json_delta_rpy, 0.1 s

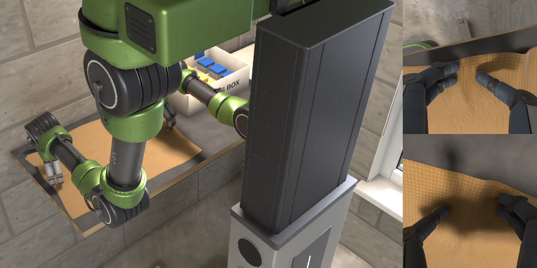R 584 -189 16, 0 -1 -100, -95 -31 1, 72, tips 0 -40 145, 12 49 146, -12 47 146. L 582 201 15, -1 0 -100, 95 -30 -1, 24, tips 0 17 140, 12 -23 143, -12 -26 144. Base. Camera -478 590 1025, 57 -53 -63, -67 -74 1

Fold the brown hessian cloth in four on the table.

{"right": {"grip": 0.27, "thumb": {"thumb_x": 0.0, "thumb_y": 13.7, "thumb_z": -3.0}, "index": {"index_x": 0.0, "index_y": -10.0, "index_z": -1.0}, "middle": {"middle_x": 0.0, "middle_y": -10.0, "middle_z": -1.0}}, "left": {"position": {"x": 0.4, "y": 0.1, "z": -0.3}, "grip": 0.00, "thumb": {"thumb_x": 0.0, "thumb_y": -2.9, "thumb_z": -0.6}, "index": {"index_x": 0.0, "index_y": 5.0, "index_z": -0.9}, "middle": {"middle_x": 0.0, "middle_y": 4.9, "middle_z": -1.4}}}
